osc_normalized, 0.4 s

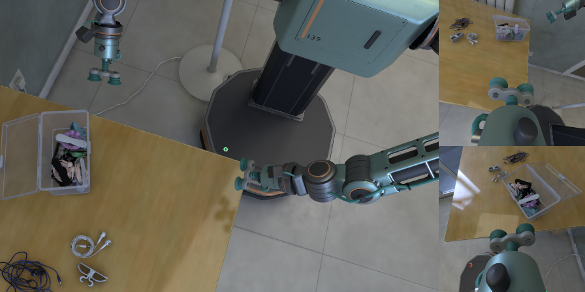R 378 -505 171, 66 13 -74, 11 -99 -7, 40. L 496 -135 167, -1 -81 -58, -100 -1 2, 40. Camera 828 -226 1075, -39 3 -92, -27 95 14

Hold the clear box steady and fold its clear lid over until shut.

[0.066, -0.336, -0.175, 0.006, -0.297, 0.265, -1.00, -0.138, -0.522, -0.254, -0.350, -0.038, 0.093, -1.00]
